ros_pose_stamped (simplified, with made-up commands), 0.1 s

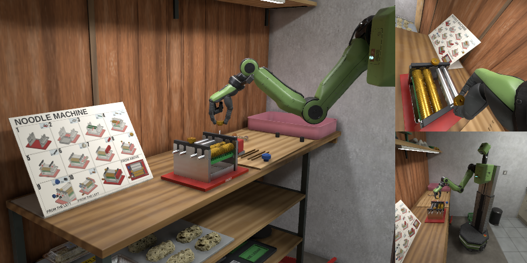R 611 -152 194, -1 0 -100, 100 1 -1, 13, tips 15 26 124, 15 65 125, 6 44 63, -11 43 56. Base. Camera 633 1263 469, 4 -97 -22, -100 -4 0
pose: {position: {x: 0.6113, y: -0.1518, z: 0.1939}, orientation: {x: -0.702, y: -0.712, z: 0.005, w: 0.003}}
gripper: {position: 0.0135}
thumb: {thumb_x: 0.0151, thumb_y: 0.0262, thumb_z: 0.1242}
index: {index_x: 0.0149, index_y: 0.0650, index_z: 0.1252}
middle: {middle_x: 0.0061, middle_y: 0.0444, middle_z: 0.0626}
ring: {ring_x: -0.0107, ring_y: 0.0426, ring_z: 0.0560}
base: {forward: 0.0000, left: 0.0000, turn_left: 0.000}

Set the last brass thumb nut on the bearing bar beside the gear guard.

pose: {position: {x: 0.6115, y: -0.1521, z: 0.1828}, orientation: {x: -0.699, y: -0.715, z: 0.005, w: -0.004}}
gripper: {position: 0.0002}
thumb: {thumb_x: 0.0163, thumb_y: 0.0409, thumb_z: 0.1202}
index: {index_x: 0.0168, index_y: 0.0511, index_z: 0.1212}
middle: {middle_x: 0.0061, middle_y: 0.0445, middle_z: 0.0626}
ring: {ring_x: -0.0107, ring_y: 0.0427, ring_z: 0.0560}
